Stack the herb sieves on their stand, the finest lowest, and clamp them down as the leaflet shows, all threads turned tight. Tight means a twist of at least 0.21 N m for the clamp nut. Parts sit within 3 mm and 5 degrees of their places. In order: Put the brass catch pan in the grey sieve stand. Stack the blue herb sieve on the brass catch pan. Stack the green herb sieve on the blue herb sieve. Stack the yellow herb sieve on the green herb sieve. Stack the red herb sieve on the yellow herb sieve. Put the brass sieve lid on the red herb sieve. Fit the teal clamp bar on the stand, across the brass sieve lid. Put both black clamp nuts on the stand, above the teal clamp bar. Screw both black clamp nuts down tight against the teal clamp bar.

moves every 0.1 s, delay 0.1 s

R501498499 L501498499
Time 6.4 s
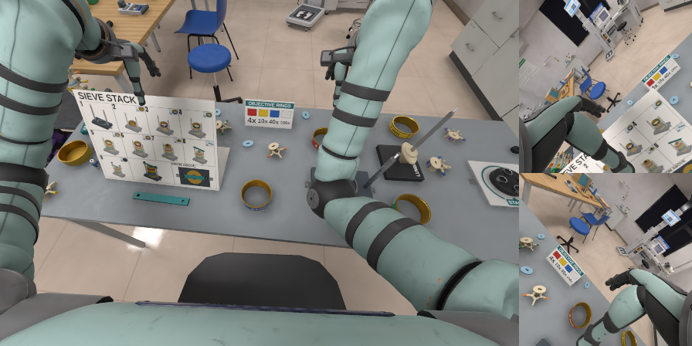C560 R542578351500600500503500600081t513490603i518589604m503590605e536595289 L438574347500600500497500400080t513510603i518411604m503410605e393577287 E502555

hold
Re499501502 Le500501502
R501499498
Re498502503 Le500501503
hold
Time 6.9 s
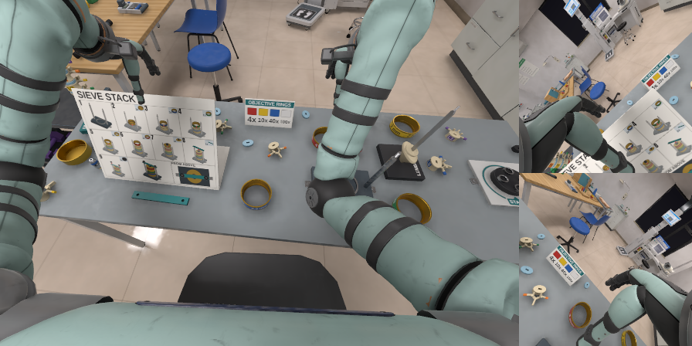C560 R542577350500600500503500600081t513490603i518589604m503590605e535594289 L438573346500600500497500400080t513510603i518411604m503410605e393576287 E502555

hold
hold
hold
hold
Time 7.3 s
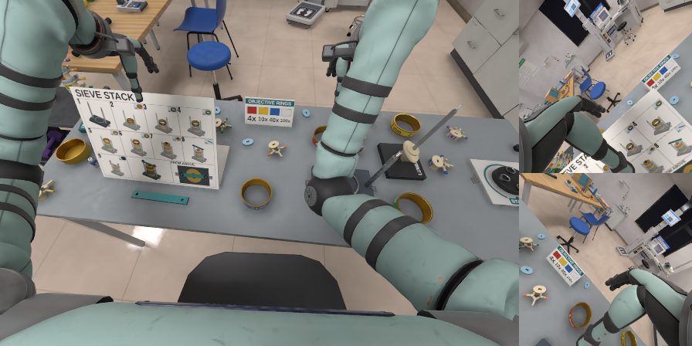C560 R542577350500600500503500600081t513490603i518589604m503590605e535593289 L438572346500600500497500400080t513510603i518411604m503410605e393576287 E502555

R500496500501500500500
R494489504504498500500
R485477509508495499500
R476465512513492498500e518490514
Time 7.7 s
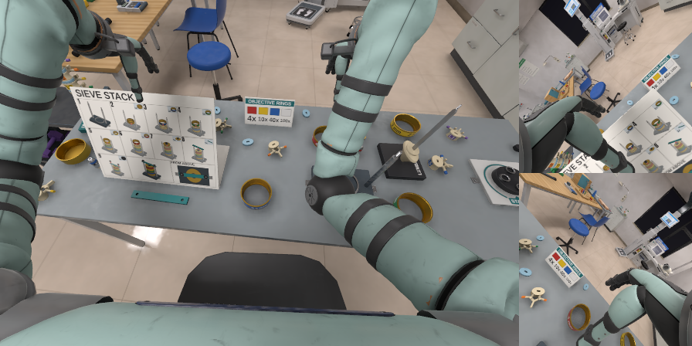C560 R540574352501600504500496600081t513490603i518589604m503590605e536592291 L438572346500600500497500400080t513510603i518411604m503410605e393576287 E502555

R465457512516489498500e527486519
R455456510517486497500e531480522
R448461506515483496500e535474522
R445472502512482495500e540468522
